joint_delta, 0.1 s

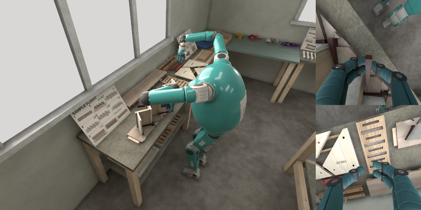R joints 101 92 -88 102 104 -82 -49, 451 -397 239, 0 0 -100, 19 98 0, 20, tips 0 -19 145, 12 18 147, -12 18 146. L joints 84 49 -90 135 -120 83 -113, 305 111 62, 14 5 -99, -75 66 -7, 7, tips 0 13 145, 12 -12 146, -12 -11 147. Torso joints 462. Base. Camera -183 1094 1064, 39 -65 -65, -86 -51 -1

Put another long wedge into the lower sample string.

R500500500500500500500501t500500500i500500500m500500500 L499508498490499489480493t500476487i500519492m500519491
